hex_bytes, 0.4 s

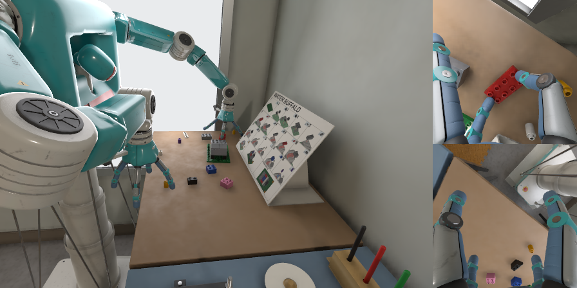R -164 367 515, 0 100 1, -5 -1 100, 126, tips 0 -73 123, 72 0 123, 0 72 123, -72 0 123. L 61 458 1108, -9 100 0, 12 1 99, 48, tips 0 29 125, 94 0 111, 0 -32 124, -96 0 109. Base. Camera 478, 3 42 91, 100 -6 0

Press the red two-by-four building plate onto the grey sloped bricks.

8008008008008008000008008008008008008008008008008008008008037AA5867D080F9DCD028007B87ED7E080081180086C7E5841800835800800800
